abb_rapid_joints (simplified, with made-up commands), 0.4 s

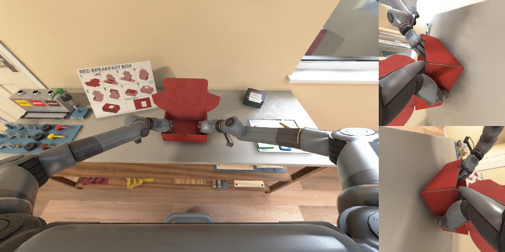R joints 53 55 -91 85 -40 2 62, 597 -99 35, 60 -2 -80, 5 100 1, 9, tips 18 36 123, 25 61 124, 6 61 124, -14 62 121. L joints 35 55 -61 98 72 -22 -66, 607 140 36, 60 -3 -80, 5 100 -1, 10, tips 18 -33 124, 25 -59 124, 6 -59 124, -14 -59 121. Torso joints 720. Base. Head 0 52. Camera 126 0 668, 62 0 -79, 0 -100 0
T_ROB_R: MoveAbsJ [52.9,55.2,-90.9,84.6,-39.7,2.2,61.5], v10, fine, tool0;
T_ROB_R: g_MoveTo 9.0;
T_ROB_R: Set_thumb [17.7,35.8,122.5];
T_ROB_R: Set_index [24.8,61.1,124.5];
T_ROB_R: Set_middle [5.6,61.4,124.5];
T_ROB_R: Set_ring [-13.9,61.9,120.9];
T_ROB_L: MoveAbsJ [34.7,55.0,-61.0,97.7,71.7,-22.4,-66.4], v10, fine, tool0;
T_ROB_L: g_MoveTo 9.7;
T_ROB_L: Set_thumb [18.3,-32.8,123.7];
T_ROB_L: Set_index [24.6,-58.8,123.6];
T_ROB_L: Set_middle [5.6,-59.2,123.6];
T_ROB_L: Set_ring [-13.6,-58.9,121.4];
Set_torso [720.2];
Set_base [0.0,0.0,0.0];
Set_head [-0.1,52.0];

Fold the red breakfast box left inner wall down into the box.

T_ROB_R: MoveAbsJ [60.8,65.4,-94.3,96.4,-34.8,5.8,68.9], v200, fine, tool0;
T_ROB_R: g_MoveTo 26.5;
T_ROB_R: Set_thumb [16.6,24.4,123.3];
T_ROB_R: Set_index [25.6,68.9,124.5];
T_ROB_R: Set_middle [5.6,69.1,124.4];
T_ROB_R: Set_ring [-14.2,69.5,120.9];
T_ROB_L: MoveAbsJ [36.1,63.9,-56.1,107.9,83.8,-27.8,-64.4], v200, fine, tool0;
T_ROB_L: g_MoveTo 23.1;
T_ROB_L: Set_thumb [17.3,-27.3,123.1];
T_ROB_L: Set_index [25.6,-66.2,124.7];
T_ROB_L: Set_middle [5.6,-65.5,124.1];
T_ROB_L: Set_ring [-14.7,-67.2,121.4];
